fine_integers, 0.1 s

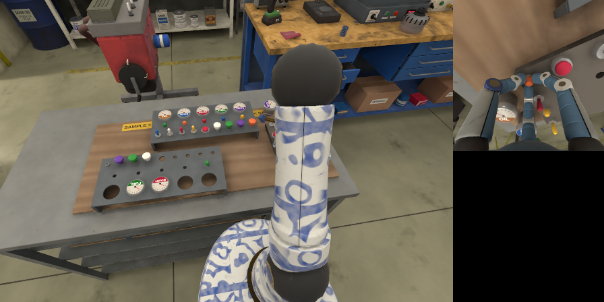R 483 -137 910, -1 1 -100, 57 -82 -1, 11, tips 0 -13 147, 12 8 147, -12 7 146. Base. Camera 14 141 1542, 60 -9 -80, -14 -99 0
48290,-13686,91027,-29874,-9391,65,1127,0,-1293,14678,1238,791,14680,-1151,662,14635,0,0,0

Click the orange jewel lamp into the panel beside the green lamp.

48301,-13683,91902,-29879,-9390,61,0,0,384,13797,-781,-431,13415,625,-320,13465,-1,7,0
